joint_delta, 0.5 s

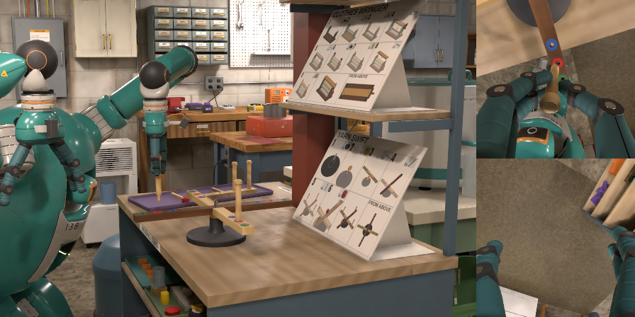R joints 134 129 -74 123 118 -114 -32, 288 -441 238, 0 0 -100, 49 87 -1, 126, tips 0 -75 146, 12 74 147, -12 74 147. L joints 151 49 -89 114 -55 83 14, 356 7 202, -1 5 -100, 21 -98 -5, 5, tips 0 11 145, 12 -12 146, -12 -11 146. Torso joints 369. Base. Camera 836 -1426 470, -18 97 -16, 98 19 0

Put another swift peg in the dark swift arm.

R500501499500500501499500i500500500m500500500 L485482493510479475519497t500499499i500502499m500501500 B500500500
